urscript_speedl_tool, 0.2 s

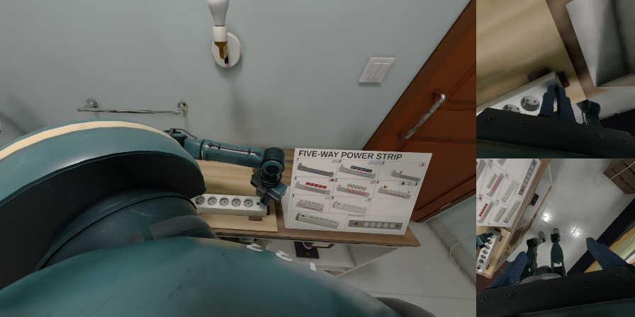R 381 164 4, 0 100 0, 68 0 -73, 110. L 98 525 311, 0 100 0, 74 0 -68, 8. Base. Head 47 45. Camera 601, 0 70 71, 100 0 0

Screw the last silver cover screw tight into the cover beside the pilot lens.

speedl(in_tool([0.000, 0.000, 0.000, 0.00, 0.00, 0.00]), a=5) # right
rq_move(0) # right
speedl(in_tool([0.001, 0.008, 0.004, 0.01, 0.00, 1.09]), a=5) # left
rq_move(255) # left
set_base([0.000, 0.000, 0.00])
set_head([0.00, 0.00])
